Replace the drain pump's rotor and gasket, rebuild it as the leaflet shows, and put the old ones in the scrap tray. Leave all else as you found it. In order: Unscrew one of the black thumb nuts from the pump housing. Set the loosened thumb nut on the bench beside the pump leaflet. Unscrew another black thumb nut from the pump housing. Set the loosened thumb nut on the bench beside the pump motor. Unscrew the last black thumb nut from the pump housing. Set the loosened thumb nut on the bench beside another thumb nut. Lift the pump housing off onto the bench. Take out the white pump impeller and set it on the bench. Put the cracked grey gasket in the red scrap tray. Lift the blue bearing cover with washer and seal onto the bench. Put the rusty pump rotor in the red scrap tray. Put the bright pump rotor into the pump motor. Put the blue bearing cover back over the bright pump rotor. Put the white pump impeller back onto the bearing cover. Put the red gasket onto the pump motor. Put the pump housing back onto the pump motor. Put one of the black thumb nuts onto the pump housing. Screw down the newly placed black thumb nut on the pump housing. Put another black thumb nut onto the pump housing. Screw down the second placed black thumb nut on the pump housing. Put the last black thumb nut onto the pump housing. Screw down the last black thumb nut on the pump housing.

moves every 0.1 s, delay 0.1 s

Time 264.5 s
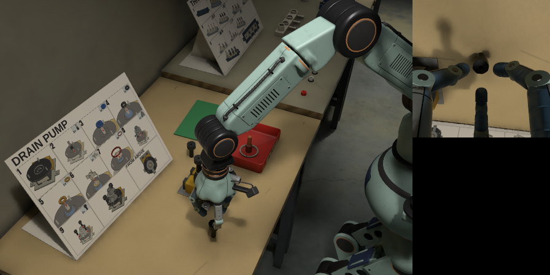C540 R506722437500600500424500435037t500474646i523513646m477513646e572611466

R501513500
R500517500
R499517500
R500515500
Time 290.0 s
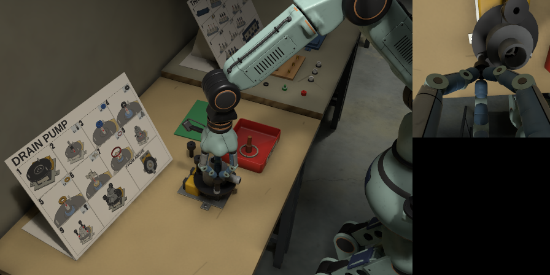C540 R509711463500600499583501556008t500488646i511505646m490506646e580600480

R500501500500442500500
R500501500500441500500
R500500500500440500500
R500500500500440500500
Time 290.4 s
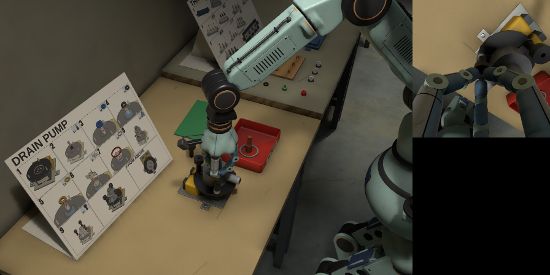C540 R509711463500600499511501599008t500488646i510506647m490505646e579600480

R500501500500441500500
R500501500500441500500
R500500500500440500500
R500500500500440500500
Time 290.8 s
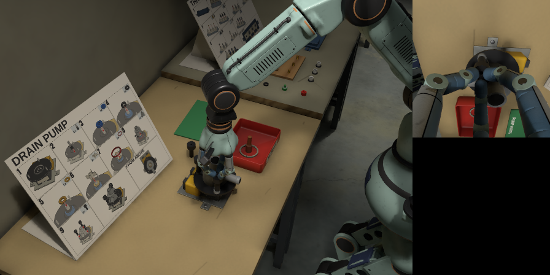C540 R509711463500600500430501571008t500488646i510506647m490505646e579601480

R500501500500440500500
R500501500500440500500
R500500500501440500500
R500500500501441500500
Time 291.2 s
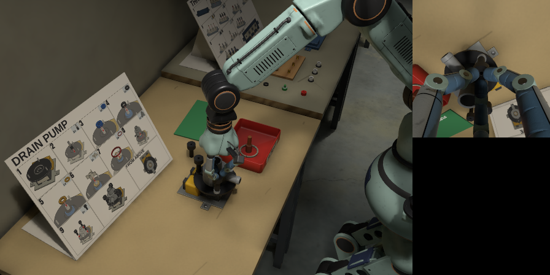C540 R509711463500600500402500478008t500488646i510506647m490505646e579601480

R500500500500440499500
R500500500500440499500
R500501500500441500500
R500501500500440500500
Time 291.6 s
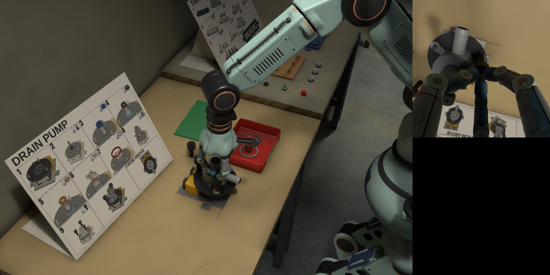C540 R509711463500600500446500416008t500488646i510506647m490505646e579601480

R500500500500440500500
R500500500500440500500
R500500500501441500500
R500500500501440500500
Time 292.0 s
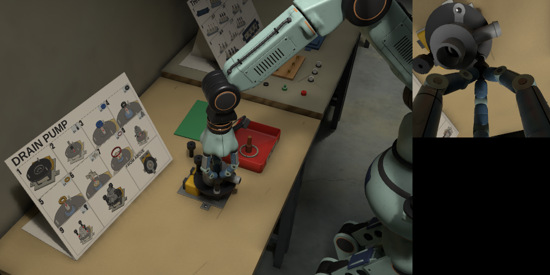C540 R509711463500600500532500405008t500488646i510506647m490505646e579601480

R500500500500440500500
R500500500500440500500
R500500500500440500500
R500503500500447500500
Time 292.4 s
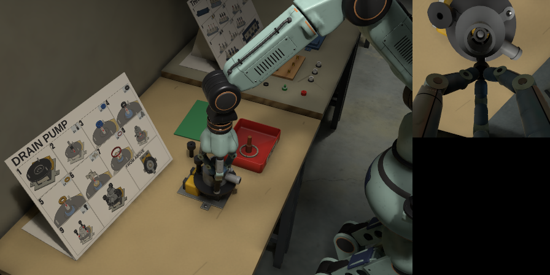C540 R509711463499600500594501466008t500488646i510506647m490505646e580600480

R500509500500471500500
R500512500500498500500
R500511500500528500500
R500511500500551499500
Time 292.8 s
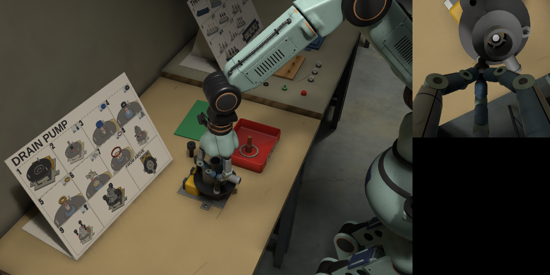C540 R509712463499600500600501494008t500488646i510506646m490505646e579601480

R500511500500560499500t500500501m500501501
R500511500500561500500
R500511500500561500500
R500511500499561499500i500499502m499500502
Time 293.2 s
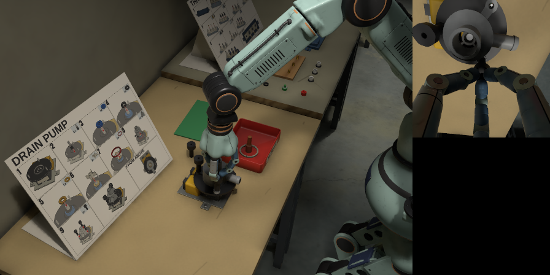C540 R509712463498600501560501420007t500489646i510506646m490506646e579601480

R500511499499561499500
R500511499500561499500
R500512500500562499500
R500512500500561500500
